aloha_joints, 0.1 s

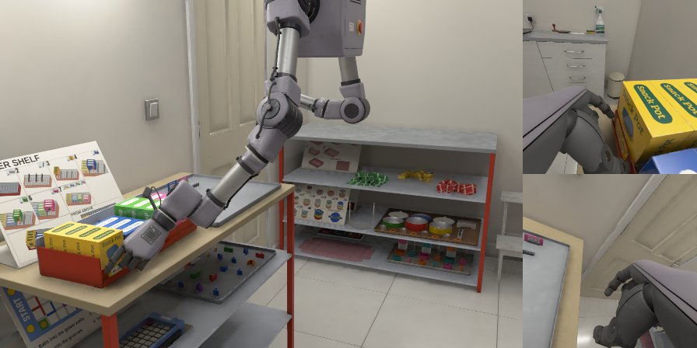R joints -18 0 123 -19 -73 30, 360 -321 219, 0 0 -100, 87 -50 0, 31, tips 15 15 124, 23 77 125, 5 43 74, -11 40 66, -27 38 59. L joints -17 33 52 -41 -20 166, 304 660 49, 61 3 -79, 14 -99 7, 45, tips 15 -4 124, 24 -86 126, 5 -43 70, -11 -41 61, -27 -38 56. Torso joints 737. Base. Camera -493 1526 558, 42 -88 -25, -90 -43 -1
[-0.298, 0.580, 0.913, -0.724, -0.349, 2.891, 0.47, 0.015, -0.004, 0.124, 0.024, -0.086, 0.126, 0.005, -0.043, 0.070, -0.011, -0.041, 0.061, -0.027, -0.038, 0.056, -0.317, -0.006, 2.154, -0.326, -1.275, 0.526, 0.32, 0.015, 0.015, 0.124, 0.023, 0.077, 0.125, 0.005, 0.043, 0.074, -0.011, 0.040, 0.066, -0.027, 0.038, 0.059, 0.737, 0.000, 0.000, 0.000]

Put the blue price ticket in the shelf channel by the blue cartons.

[-0.302, 0.579, 0.955, -0.613, -0.401, 2.752, 0.47, 0.015, -0.006, 0.124, 0.025, -0.088, 0.126, 0.005, -0.043, 0.074, -0.011, -0.040, 0.065, -0.027, -0.037, 0.059, -0.316, -0.006, 2.154, -0.326, -1.275, 0.526, 0.32, 0.015, 0.014, 0.124, 0.023, 0.077, 0.125, 0.005, 0.043, 0.074, -0.011, 0.040, 0.065, -0.027, 0.038, 0.059, 0.737, 0.000, 0.000, 0.000]
